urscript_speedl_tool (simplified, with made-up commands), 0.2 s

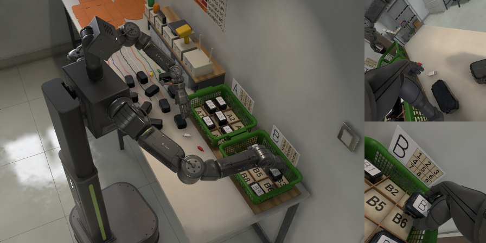R 418 1422 1043, 5 100 3, 90 -5 44, 45, tips 13 9 104, 18 67 105, 4 67 105, -10 68 102, -23 66 92. L 9 1469 1450, 0 100 0, -35 0 94, 81, tips 13 15 101, 18 -93 102, 3 -95 103, -10 -94 99, -23 -92 83. Base. Camera 2370, 1 73 68, 100 -1 0

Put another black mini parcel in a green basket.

right: speedl(in_tool([0.000, 0.000, 0.000, 0.00, 0.00, 0.00]), a=5)
right: rq_move(159)
right: set_thumb([0.000, 0.000, 0.000])
right: set_index([0.000, 0.000, 0.000])
right: set_middle([0.000, 0.000, 0.000])
right: set_ring([0.000, 0.000, 0.000])
right: set_little([0.000, 0.000, 0.000])
left: speedl(in_tool([0.000, 0.000, 0.000, 0.00, 0.00, 0.00]), a=5)
left: rq_move(0)
left: set_thumb([0.000, 0.000, 0.000])
left: set_index([0.000, 0.000, 0.000])
left: set_middle([0.000, 0.000, 0.000])
left: set_ring([0.000, 0.000, 0.000])
left: set_little([0.000, 0.000, 0.000])
set_base([0.000, 0.000, 0.00])
